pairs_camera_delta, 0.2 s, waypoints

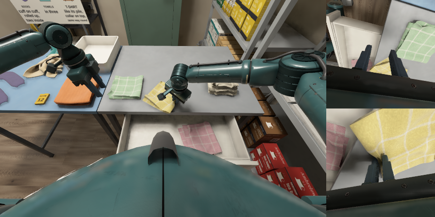R 64 -42 658, 1 36 93, -74 -63 25, 10. L -247 -74 522, 21 60 78, 1 -79 61, 40. Base. Head 0 53. Camera 1345, 0 -61 -79

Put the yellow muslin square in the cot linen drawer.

R: position x=-8 y=+10 z=-7 rotation rx=-0.5 ry=+3.9 rz=+6.8 grip=-4 | L: position x=+0 y=+0 z=+0 | base forward=+0 left=+0 turn_left=+0.0
